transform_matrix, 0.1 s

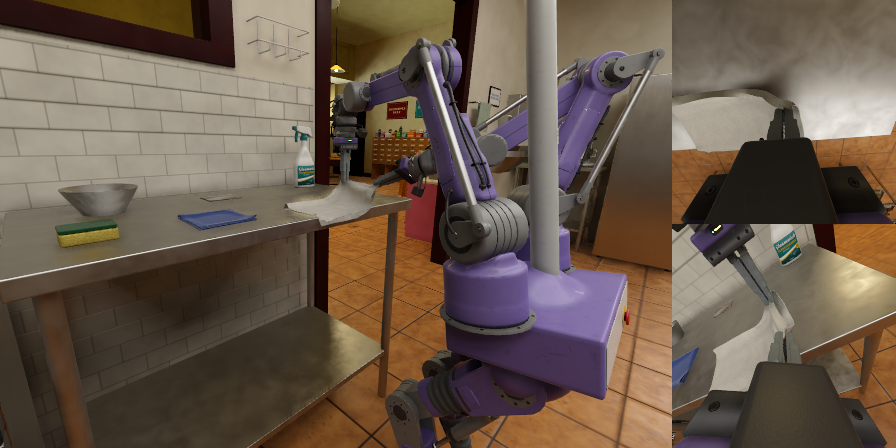R 342 -30 979, 92 1 -39, -22 -83 -52, 2. L 479 -17 981, 0 0 -100, 0 -100 0, 2. Camera -283 774 1102, 69 -68 -25, -70 -71 2
right matrix: 0.327 -0.216 0.920 0.342 -0.561 -0.828 0.005 -0.030 0.761 -0.518 -0.392 0.979; gripper: 0.002
left matrix: 1.000 0.003 -0.001 0.479 0.003 -1.000 -0.002 -0.017 -0.001 0.002 -1.000 0.981; gripper: 0.002

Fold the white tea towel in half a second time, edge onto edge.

right matrix: 0.370 -0.166 0.914 0.342 -0.429 -0.903 0.010 -0.015 0.824 -0.396 -0.405 0.997; gripper: 0.001
left matrix: 1.000 0.003 0.003 0.479 0.003 -1.000 -0.007 -0.004 0.003 0.007 -1.000 0.997; gripper: 0.000
